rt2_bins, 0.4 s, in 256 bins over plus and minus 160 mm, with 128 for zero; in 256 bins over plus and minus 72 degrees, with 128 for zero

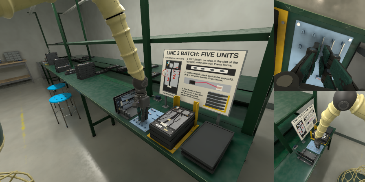R 712 -226 34, 0 0 -100, 21 98 0, 10. Camera 192 -614 503, 71 57 -41, 59 -80 -9

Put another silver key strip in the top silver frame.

0 128 128 123 128 128 128 232
